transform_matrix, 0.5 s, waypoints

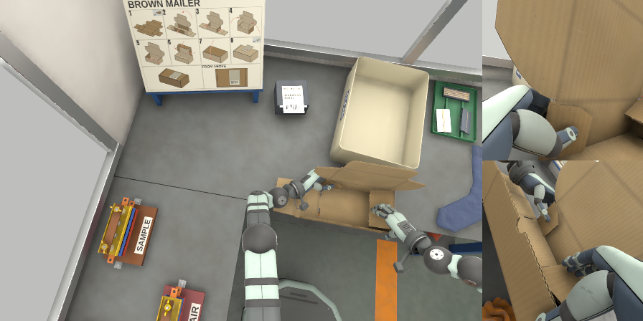R 496 -115 881, 15 14 -98, 85 50 20, 81, tips 13 -9 104, 17 87 105, 4 88 105, -11 91 102. L 606 40 862, -1 -93 -36, -94 13 -31, 2, tips 14 -34 102, 18 -51 106, 3 -47 105, -10 -44 101. Base. Camera 304 302 1827, 32 6 -94, 17 -98 0
right matrix: -0.513 0.845 0.148 0.496 0.857 0.496 0.140 -0.115 0.045 0.199 -0.979 0.881; gripper: 0.081; thumb: 0.013 -0.009 0.104; index: 0.017 0.087 0.105; middle: 0.004 0.088 0.105; ring: -0.011 0.091 0.102
left matrix: -0.334 -0.943 -0.010 0.606 -0.340 0.131 -0.931 0.040 0.879 -0.307 -0.364 0.862; gripper: 0.002; thumb: 0.014 -0.034 0.102; index: 0.018 -0.051 0.106; middle: 0.003 -0.047 0.105; ring: -0.010 -0.044 0.101
base: 0.000 0.000 0.000

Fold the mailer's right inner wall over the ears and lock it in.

right matrix: -0.764 0.643 0.053 0.506 0.643 0.753 0.143 -0.129 0.052 0.143 -0.988 0.883; thumb: 0.013 -0.008 0.104; index: 0.017 0.088 0.105; ring: -0.011 0.088 0.103
left matrix: -0.330 -0.944 -0.016 0.605 -0.345 0.136 -0.929 0.039 0.879 -0.301 -0.371 0.856; gripper: 0.000; thumb: 0.008 -0.045 0.097; index: 0.017 -0.038 0.102; middle: 0.004 -0.041 0.102
